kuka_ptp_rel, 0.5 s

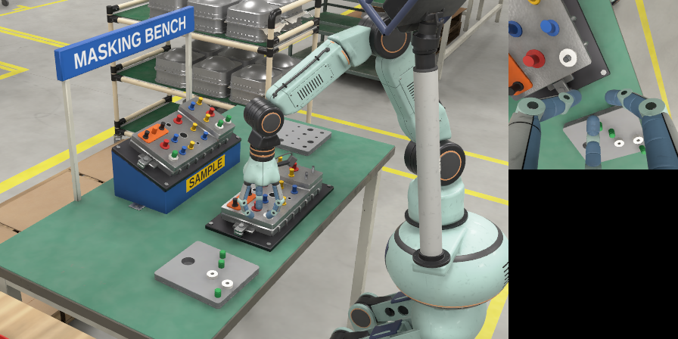R joints -52 15 103 -11 56 -66, 281 359 110, 0 -1 -100, -55 83 0, 35, tips 0 -25 147, 22 13 147, -22 12 147. Torso joints 169. Base. Camera -379 1573 949, 43 -77 -46, -86 -51 4

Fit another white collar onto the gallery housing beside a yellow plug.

PTP_REL {A1 -8.92, A2 12.63, A3 -18.49, A4 -0.59, A5 7.39, A6 14.12}
GRIP(35.0)
